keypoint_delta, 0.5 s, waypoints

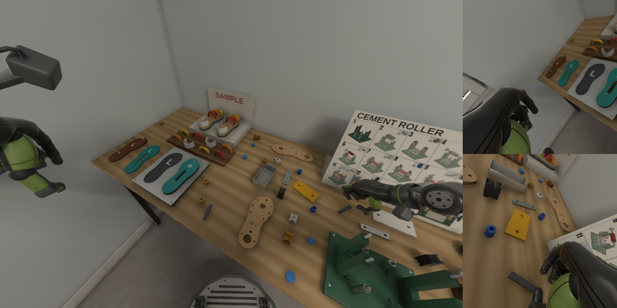R 426 503 266, 0 100 -1, -40 1 92, 11, tips 17 28 106, 17 66 108, 6 44 74, -10 40 66, -21 39 60. L -296 210 166, 0 100 0, 63 0 -78, 38, tips 15 -10 115, 15 -84 116, 6 -44 74, -10 -40 66, -21 -39 59. Base. Head 1 44. Camera 542, 0 70 72, 100 0 0

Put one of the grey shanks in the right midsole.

R490537498499500500499500500t500500500i500500500m500501500r500500499l500500500 L500500500497500503503500496t500499500i500501500m500500500r500500500l501501499 B500500500
